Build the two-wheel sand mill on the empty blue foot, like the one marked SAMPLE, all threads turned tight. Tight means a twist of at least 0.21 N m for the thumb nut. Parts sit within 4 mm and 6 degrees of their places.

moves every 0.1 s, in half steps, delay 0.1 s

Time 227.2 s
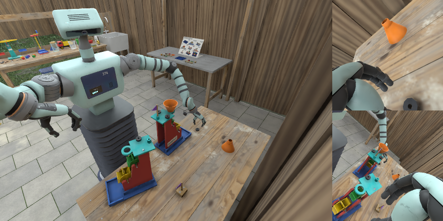C536 R423573334491599505575503566034t513516604i520563605m506562605e350562335 L555697479500600500406500535045t513490605i520432606m506432605e503600531

Le478532519
Le472540520
Le471542517
Le468544514
Le466546511
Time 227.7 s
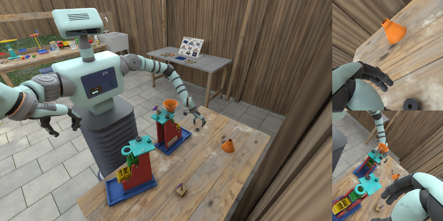C536 R423573334491599505575503566034t513516604i520563605m506562605e350562335 L555697479500600500406500535045t513490605i520432606m506432605e496610536

Le465548508
Le473538503
hold
hold
hold
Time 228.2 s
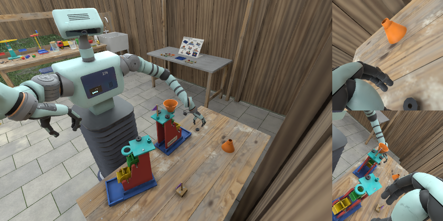C536 R423573334491599505575503566034t513516604i520563605m506562605e350562335 L555697479500600500406500535045t513490605i520432606m506432605e490617537

L498510499
L497526501
L497538501
L497544501
L497538501
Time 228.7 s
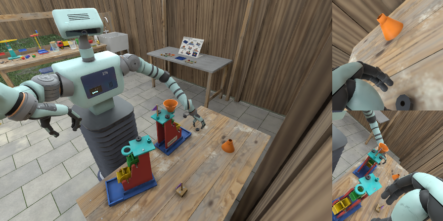C536 R423573334491599505575503566034t513516604i520563605m506562605e350562335 L555705479500600500406500535045t513490605i520432606m506432605e489622533

L499526502
L499512502
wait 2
Lt500496500i500503500m500503500
Lt500494500i500505500m500505500
Li500505500
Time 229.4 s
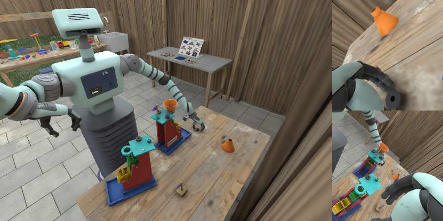C536 R423573334491599505575503566034t513516604i520563605m506562605e350562335 L555709479500600500406500535040t513487605i520434606m506434605e488625531

Lt500495500i500506500m500505500
Lt500496500i500506500m500505500
Lt500496500i500506500m500505500
Lt500496500i500506500m500505500
Lt499495500i500506500m500505500
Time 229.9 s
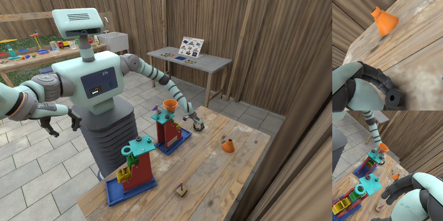C536 R423573334491599505575503566034t513516604i520563605m506562605e350562335 L555709479500600500406500535027t513481605i520442606m506441605e488625531

Lt499500500i500502500m500505500
Lm500505500
Lt501493498i499505498m500502499
Lt502486497i499507498m499503498
hold
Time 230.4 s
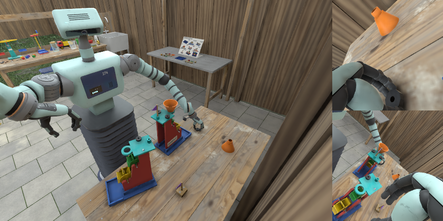C536 R423573334491599505575503566034t513516604i520563605m506562605e350562335 L555709479500600500406500535023t512481605i520445605m506445605e488625531

hold
L497492501
L497484501t501488497i499507498
L499474502m500504498
L499460502
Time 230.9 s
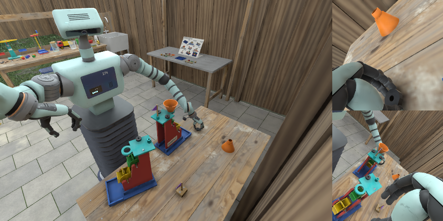C536 R423573334491599505575503566034t513516604i520563605m506562605e350562335 L554707479500600500406500535022t513479604i521445605m505444605e489623533

L498450499t501488497m500505498
L497444501t501487497i498508498
L499446502
L499466502t502487497
Lt502486497m500506499
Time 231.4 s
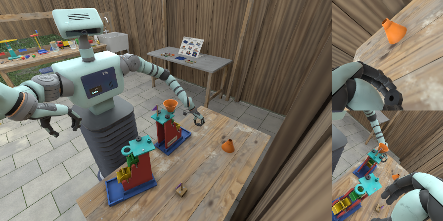C536 R423573334491599505575503566034t513516604i520563605m506562605e350562335 L554695479500600500406500535022t512479604i520445606m505444604e490616538

Lt502485496
Li499509497m500506498
hold
hold
L498462496
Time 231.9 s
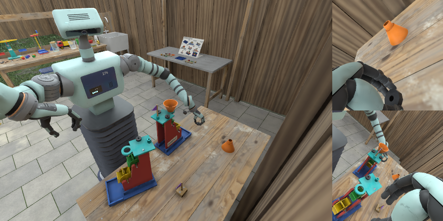C536 R423573334491599505575503566034t513516604i520563605m506562605e350562335 L554694479500600500406500535021t512479604i521446605m505444605e490616538

L500424490
L499398480
L499382470
L499376466
L501376464e528432498
